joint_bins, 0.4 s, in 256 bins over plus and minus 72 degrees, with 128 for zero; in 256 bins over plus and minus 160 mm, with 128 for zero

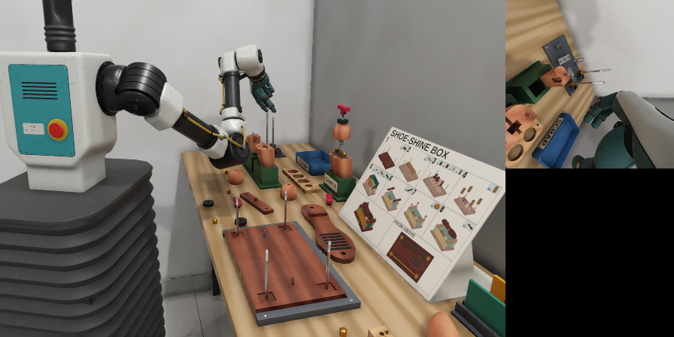R joints 46 28 108 18 -104 -37, 558 -421 265, 16 -54 -83, 90 42 -9, 48, tips 15 15 124, 24 78 125, 6 78 125, -10 40 65, -22 39 59. Torso joints 274. Base. Camera -861 -596 536, 93 16 -33, 16 -99 -1

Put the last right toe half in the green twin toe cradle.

135 134 122 139 127 135 131 128 128 128 128 128 128 128 128 128 128 128 128 128 128 128 128 128 128 128
